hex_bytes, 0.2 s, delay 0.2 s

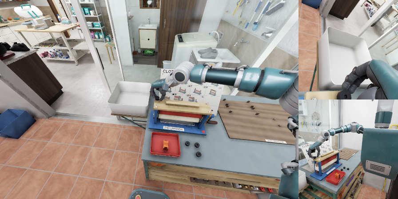R 47 422 424, 0 100 0, -77 0 64, 29, tips 15 25 124, 23 68 125, 7 69 125, -10 40 66, -22 40 59. Base. Camera 623, 0 72 69, 100 0 0

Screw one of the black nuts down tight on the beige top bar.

8048058008037F8395B40800800800800800800800800800800800800800800800800800800
